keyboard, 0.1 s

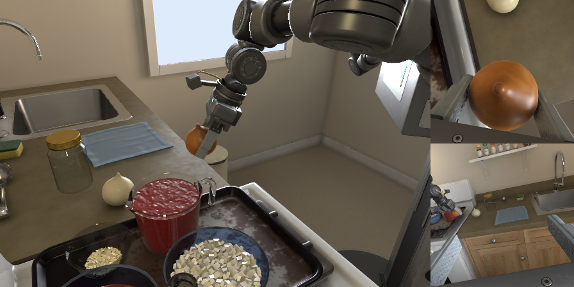R 320 128 1287, -83 7 -56, -56 -2 83, 110. L -33 323 616, -45 89 -2, -6 -1 100, 72. Camera 454, 0 46 89, 100 0 0

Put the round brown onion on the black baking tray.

L> d17 r2 s17 q2 x7
